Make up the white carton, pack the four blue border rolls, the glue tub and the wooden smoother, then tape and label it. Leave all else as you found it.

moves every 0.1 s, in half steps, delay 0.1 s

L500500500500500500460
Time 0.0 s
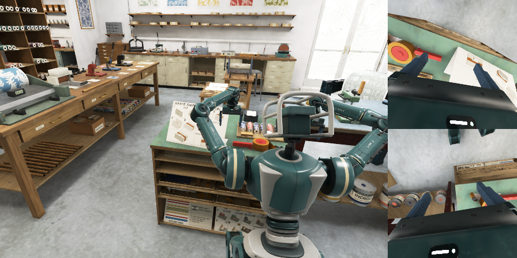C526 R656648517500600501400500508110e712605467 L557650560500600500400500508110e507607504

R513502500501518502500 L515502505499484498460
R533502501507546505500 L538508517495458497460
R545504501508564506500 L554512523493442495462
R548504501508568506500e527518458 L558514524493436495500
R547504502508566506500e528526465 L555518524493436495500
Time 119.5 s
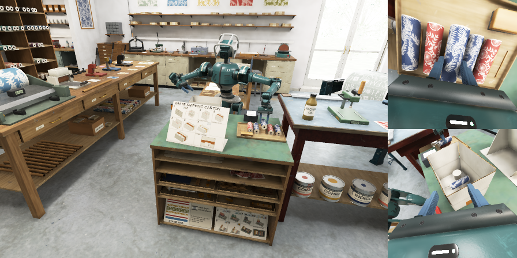C526 R491642723575550457450500413070e453642818 L636681649496597478402500519040e677622725

L421452536
L412454538
L412456541e476488478
L412458541e471486472
L413458540e465488475
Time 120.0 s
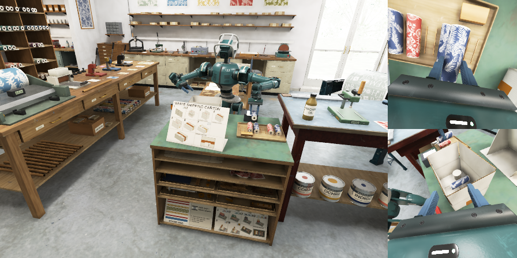C526 R491642723575550457450500413070e453641818 L614668659496597478402500519040e672619720

L413456540
L413456540
L412458541
L410456540498500501500
L410456540
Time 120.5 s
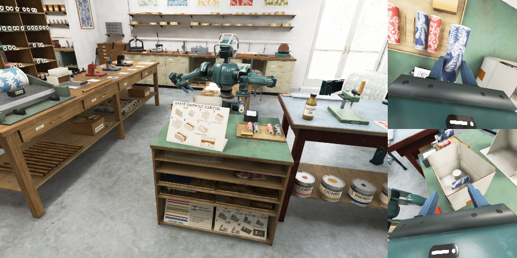C526 R491642723575550457450500413070e453641818 L590656670496597478402500519040e658616711

L410456543
L412458541e424472476
L412460541e419470479
L412468541e418478484
L407476542e414480489
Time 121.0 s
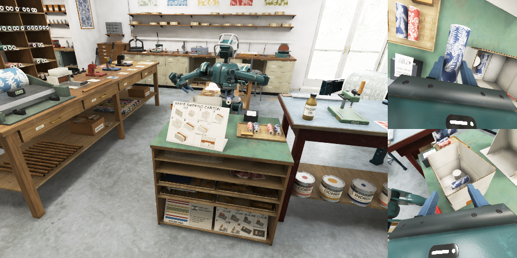C526 R491642723575550457450500413070e453641818 L565644681496597478402501519040e637610705

L407486542e414480495
L404492545
L403496546
L404496545
L406496544
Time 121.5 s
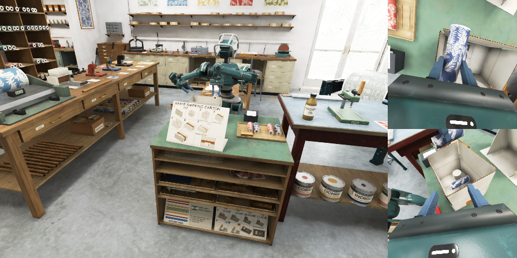C526 R491642723575550457450500413070e453641818 L538642694496597478402501519040e611605705

L407500542
L419518535
L437538525
L462566511
L483590501
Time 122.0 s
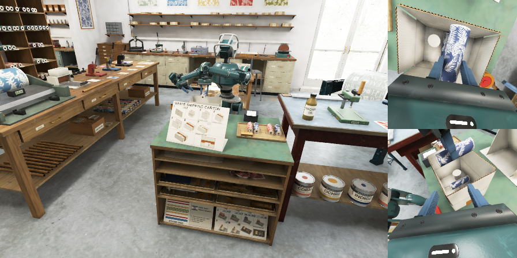C526 R491642723575550457450500413070e453641818 L517647703496597478402501519040e593608710

L492602497
L495604494
L495604494
L495602494
L493596495
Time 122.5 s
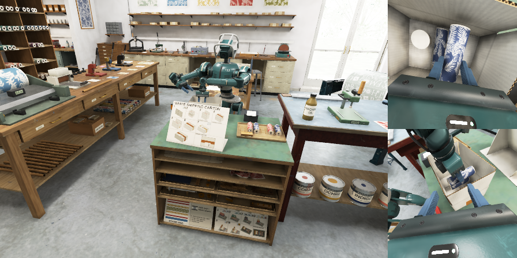C526 R491642723575550457450500413070e453642818 L515676702496597478402501519040e592623710

L493586495
L496566495
L499550498500500500510
L499526498500498500508
hold
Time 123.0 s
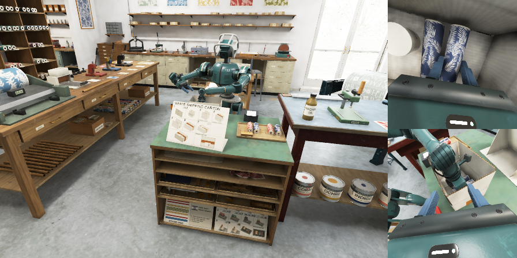C526 R491642723575550457450500413070e453641818 L513695701496597478402501519049e590631712

hold
L501494502
L503462503
L504426505
L507404505
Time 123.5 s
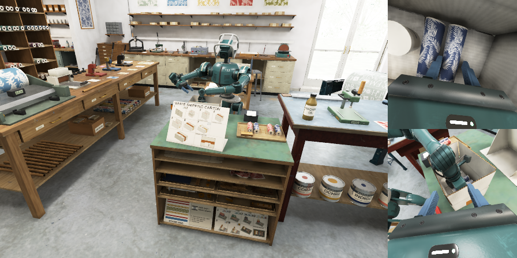C526 R491643723575550457450500413070e453642818 L514690701496597478402500518048e591627710

L507398505
L507394505
L507396505
L507396505
L511400504500500500495
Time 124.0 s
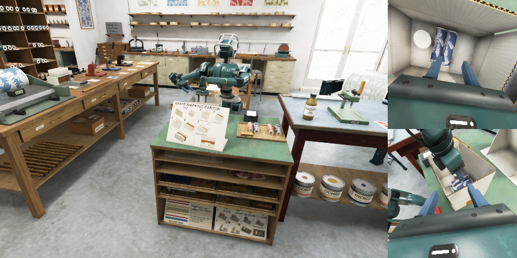C526 R491642723575550457450500413070e453642818 L516661703496597478402500518048e593613710

L529422494
L550450481
L574474466
L590492457
L594500454
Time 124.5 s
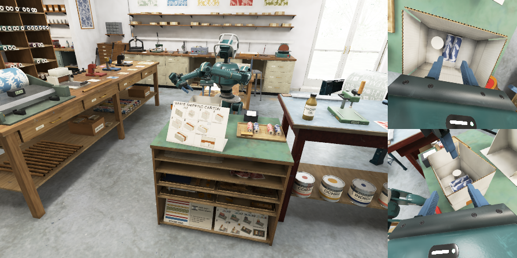C526 R491642723575550457450500413070e453642818 L529646698496597477402500518043e608608705

L594502454
L596502452
L594502454
L596506455
L594510456
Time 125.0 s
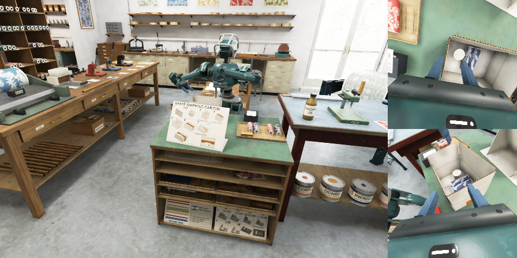C526 R491642723575550457450500413070e453642818 L555646685496597478402500518043e633611704

L593516455
L590524455e577510519
L589534456
L589538456
L587540457
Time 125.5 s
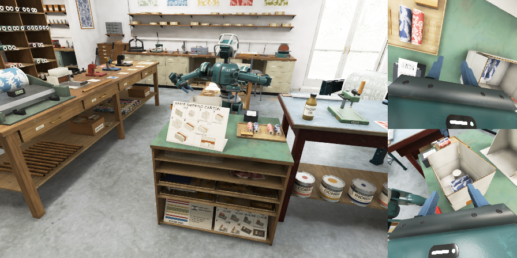C526 R491643723575550457450500413070e453642818 L581653672496597478402500518043e655615710

L587538457
L588538459
L588540459500502500500
L587540457
L587540457
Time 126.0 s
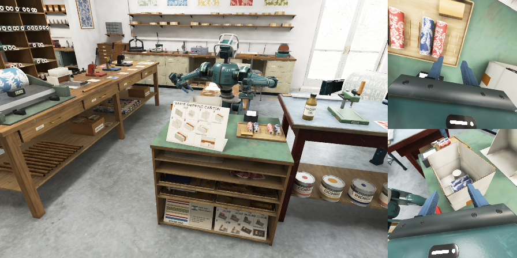C526 R491642723575550457450500413070e453642818 L605664661495597478402500519043e669619718

L583540458
L575544462
L554562474
L531574487
L513552494e500504500
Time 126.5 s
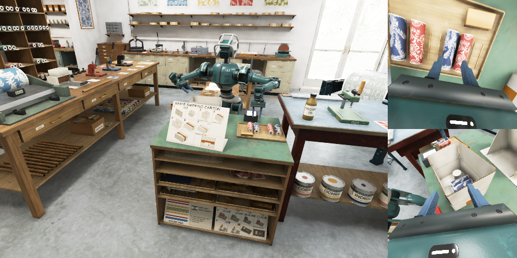C526 R491642723575550457450500413070e453642818 L625678651495597478402500519043e675623722

L503518497
L499502498
hold
L500500500502500499500
hold
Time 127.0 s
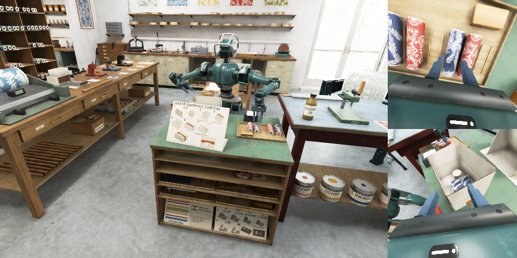C526 R491643723575550457450500413070e453641818 L626683651496597478402500519043e674623722

hold
hold
Le502490499
hold
Re500502500 Le500482500
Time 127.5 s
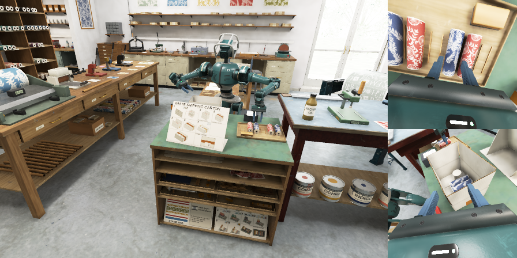C526 R491643723575550457450500413070e453642818 L626683651496597478402500519043e674621722

Re500498500 Le499476498
Re500500500 L498500501e499478498
Le497480500
Le496480498
Le497480500
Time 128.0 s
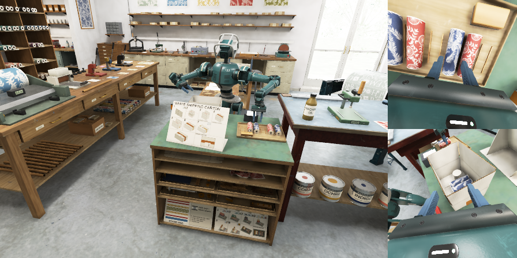C526 R491642723575550457450500413070e453641818 L626683651496597478402500519043e673615721

Le497482500
hold
hold
hold
L505528493500502500500
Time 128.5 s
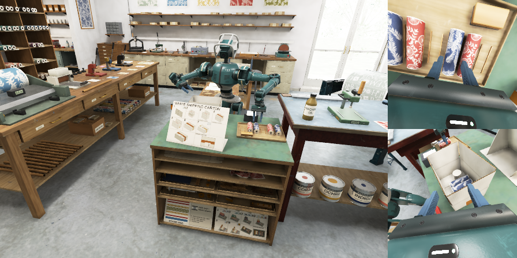C526 R491642723575550457450500413070e453642818 L626683651496597478402500519043e673613721

L508556488
L505562490
L502550496
L503530500e495502497
Le495494497
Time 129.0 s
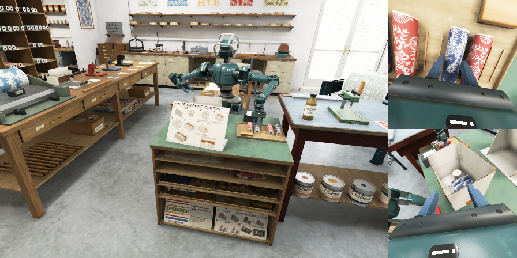C526 R491643723575550457450500413070e453642818 L627696649496597478402500520043e670616719

L500500500
L500498500500500500490
hold
hold
hold
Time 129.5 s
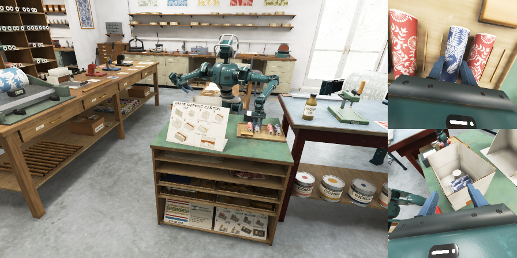C526 R491642723575550457450500413070e453642818 L627696649496597478402500520040e670615719

L502502499500500500491
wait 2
L502464499
L498428501
L482416507
L466426516500500503500
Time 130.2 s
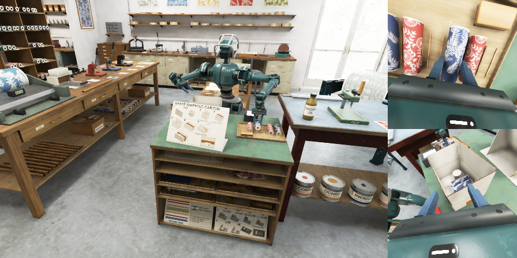C526 R491642723575550457450500413070e453642818 L626683650496597478402500520040e672613721

L443436525502500506500
L423446537502500509500
L413450540502500509500
L413452540502500509500
L413450540502500509500e474472485
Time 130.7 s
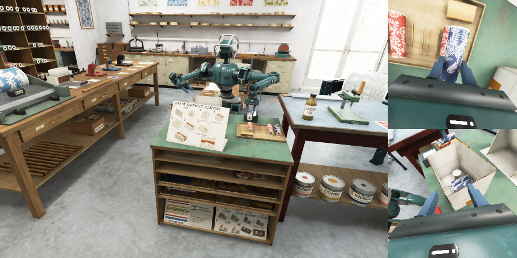C526 R491642723575550457450500413070e453642818 L605668659489597479402493520040e669608719

L414452542502500509500e471470485
L413450540502500509500e469474485
L416452540502500509500e463474484
L413450540502500509500
L416452540502500509500
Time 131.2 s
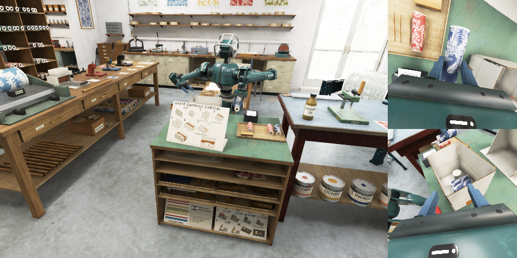C526 R491643723575550457450500413070e453642818 L581654670481596481403485519040e659600714

L414450542502500509500
L413454540501500510500
L412460541501500510500e444466490
L410470543502500509500e440468491
L406480544501500507500
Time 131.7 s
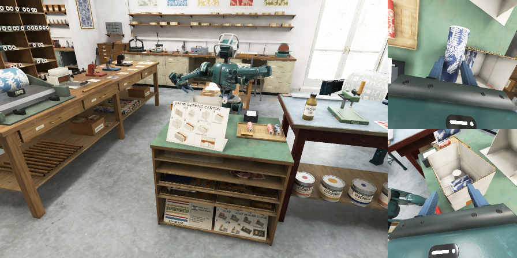C526 R491642723575550457450500413070e453642818 L557643682473595482405477519040e644592711

L406490544501500507500
L404494545501500507500
L406496546501500507500
L407496545501500507500
L404496545501500507500
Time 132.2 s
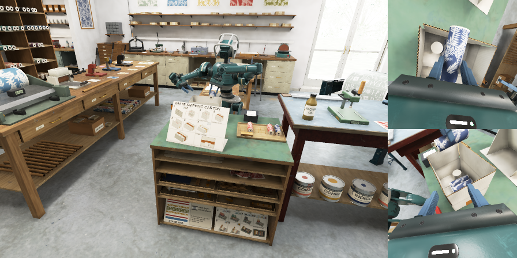C526 R491643723575550457450500413070e453642818 L530641694468593483406471518040e623589709

L404498545502500506500e415488512
L410502543502500506500
L426520534500500506500
L443544522
L462572508500500503500
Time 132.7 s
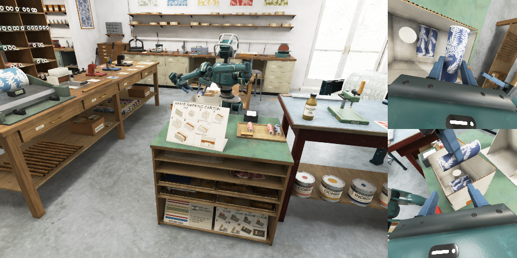C526 R491642723575550457450500413070e453642818 L508646704464592484407467517040e603589712

L479592500
L489602496
L489604496
L488604495
L489600493
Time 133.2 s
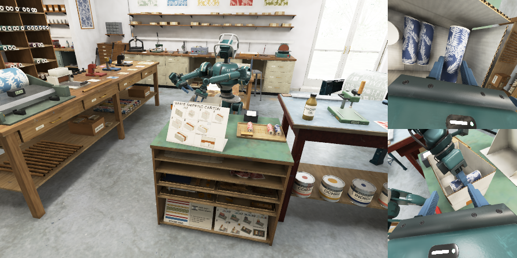C526 R491642723575550457450500413070e453642818 L503674704463592484408466518040e596603710

L492592497
L492580497e477540504
L493566498
L495548497500500500510
L499526498500500500508
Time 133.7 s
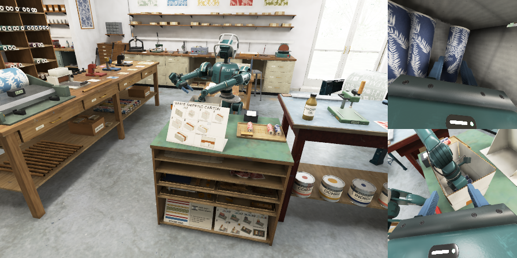C526 R491643723575550457450500413070e453642818 L501694703463592484408466518046e590614711

L500510500
hold
hold
hold
hold
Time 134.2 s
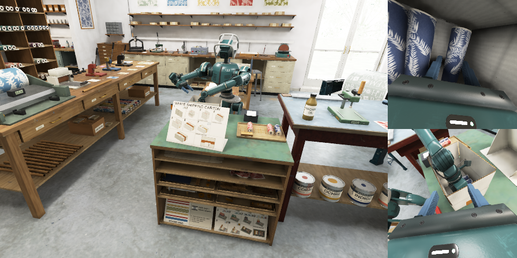C526 R491642723575550457450500413070e453642818 L501696703463592484408466518048e590615711

L506460500
L510422502
L511404504
L511400507
L512396505
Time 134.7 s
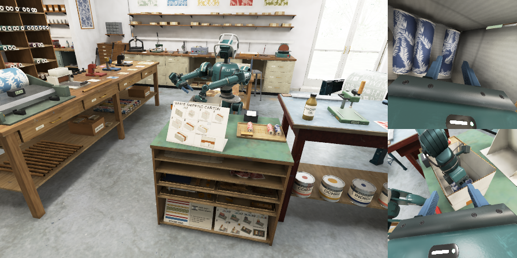C526 R491642723575550457450500413070e453642818 L503676704463592484408466518048e596604710

L514396504e524442506
L512398505
L515400503500500500495
L532420494
L551444483500500497500
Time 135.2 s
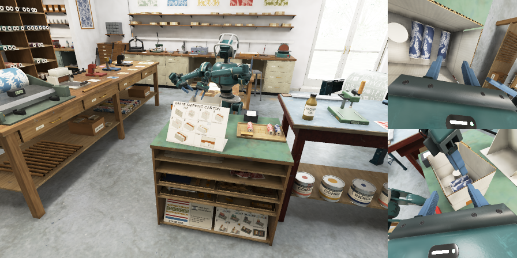C526 R491642723575550457450500413070e453642818 L509649704463592484408466518043e604591711

L574470473
L592494466499500496500
L598502461499500496500
L598502461500500494500
L597502462e586506503
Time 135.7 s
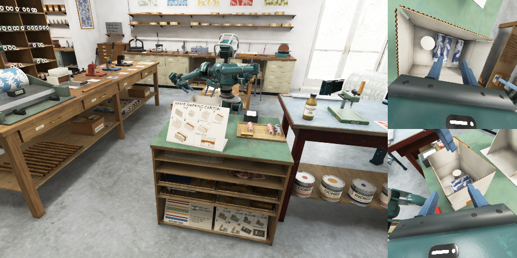C526 R491642723575550457450500413070e453642818 L533645695466593483406469518043e627590709

L598502461499500496500
L599502462499500496500
L598502461500500494500
L600506460499500493500
L598512461499500493500
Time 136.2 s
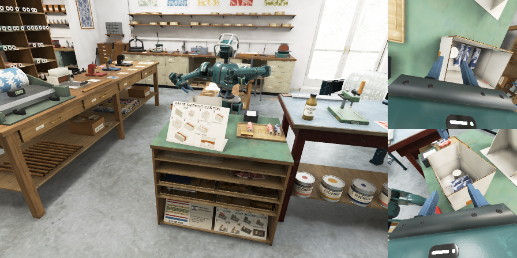C526 R491642723575550457450500413070e453642818 L561646684470594483405473518043e650595712

L597516462499500493500e566522522
L597522462499500493500e563524525
L597524462499500493500e559526526
L597526462499500493500e551528525
L597526462498498491500e550530528
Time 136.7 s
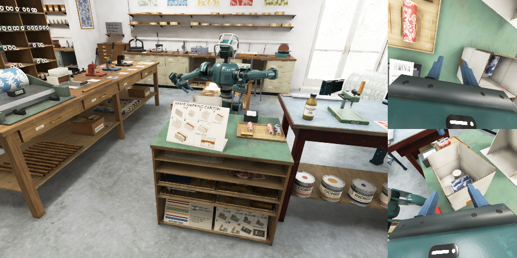C526 R491642723575550457450500413070e453641818 L588652674476595482404479519043e668602719

L598526461498498491500e545528528
L598526461498500491500
L597526462499500493500
L597526462499500493500
L598526461498500491500
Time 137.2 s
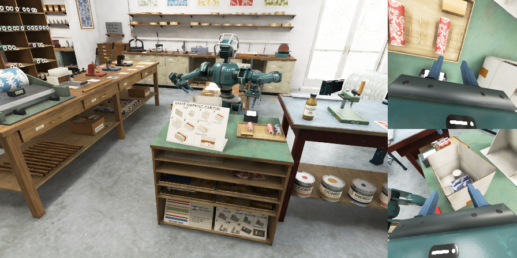C526 R491642723575550457450500413070e453641818 L615659663482597481403486519043e678610727

L595524461498500491500
L597526462499500493500
L595526464499500493500
L597526462498500491500
L595524461498500491500
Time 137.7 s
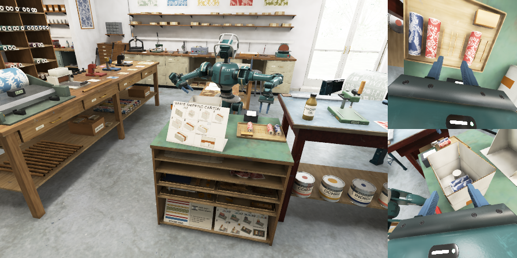C526 R491642723575550457450500413070e453641818 L642666653489597479402493519043e683615731

L595524461498500491500
L591526465498500494500
L583534468498500494500
L559554476e488498489
L534570484499500496500
